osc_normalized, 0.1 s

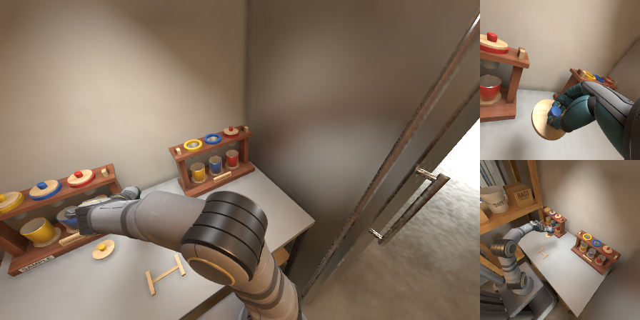R 509 202 235, 35 15 -92, 73 -66 18, 15, tips 14 24 105, 20 53 105, 5 52 105. Base. Camera 12 113 710, 66 -43 -62, -54 -84 0

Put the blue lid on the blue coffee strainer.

[0.072, -0.118, 0.048, -0.002, 0.001, -0.008, 0.99, 0.000, 0.000, 0.000, 0.000, 0.000, 0.000, 0.000, 0.000, 0.000, 0.000, 0.000, 0.000]
